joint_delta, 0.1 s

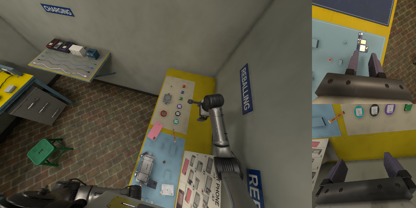R joints 28 16 -20 90 25 -110 109, 537 -224 1140, 1 1 -100, 100 3 1, 94. L joints -13 29 -80 105 26 -82 75, -93 83 936, -56 1 -83, 1 100 0, 28. Torso joints 670. Base. Camera 221 14 1799, 43 10 -90, 22 -98 0

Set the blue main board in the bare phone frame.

L480490491458477538498500 B500500500
